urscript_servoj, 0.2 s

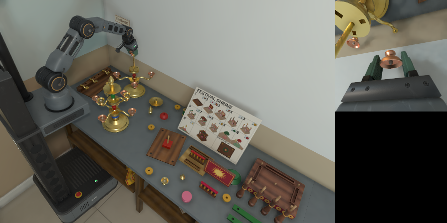R joints -7 43 74 -2 43 4, 673 73 1044, 33 2 -94, -7 100 0, 47. Torso joints 575. Base. Camera -260 -1022 1879, 57 43 -70, 67 -73 9
servoj([-0.1248, 0.7505, 1.2983, -0.0310, 0.7575, 0.0698])
rq_move(128)
set_torso([0.575])
set_base([0.000, 0.000, 0.0000])

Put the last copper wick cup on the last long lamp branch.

servoj([-0.1400, 0.8696, 1.2442, -0.0246, 0.6881, 0.0741])
rq_move(137)
set_base([0.000, 0.000, 0.0002])
